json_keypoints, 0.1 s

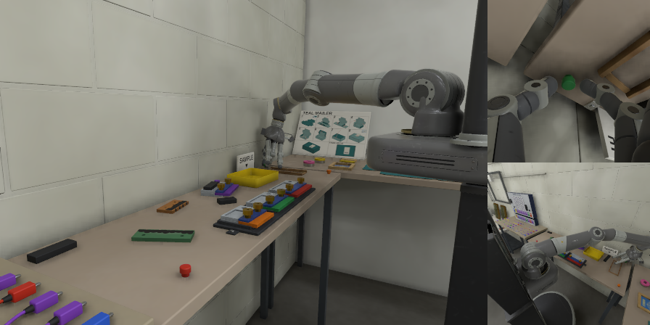R 785 -284 826, 15 23 -96, -79 62 3, 29, tips 0 -27 175, 30 119 162, 0 25 178, -30 123 158. Base. Camera -129 963 1085, 64 -75 -17, -76 -65 1
{"arm": {"points": [767.1, -311.3, 941.6, 804.0, -298.9, 825.4, 765.3, -268.4, 826.9], "thumb": [0.0, -27.3, 175.5], "index": [30.3, 118.9, 162.1], "middle": [0.0, 25.4, 178.0], "ring": [-30.3, 123.2, 158.4]}, "base": [0.0, 0.0, 0.000]}

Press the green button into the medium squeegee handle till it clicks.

{"arm": {"points": [767.0, -311.4, 941.6, 799.2, -295.3, 825.6, 770.0, -272.2, 826.7], "thumb": [0.0, -18.8, 175.5], "index": [30.3, 124.4, 156.4], "middle": [0.0, 20.4, 177.9], "ring": [-30.3, 125.8, 155.8]}}
